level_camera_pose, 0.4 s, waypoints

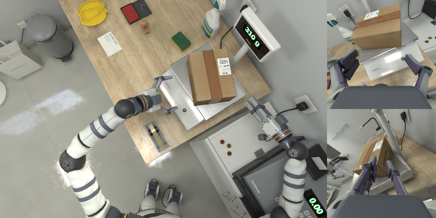R 360 817 183, -49 27 83, 79 55 28, 25. L 35 829 225, 73 55 40, 25 32 -91, 115. Camera 1049, 0 98 19, 100 0 0
R590704296451527583579555528025 L509707306573555540525532409115

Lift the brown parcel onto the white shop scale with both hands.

R591702292451528582579555529095 L506705305573556539525532408120
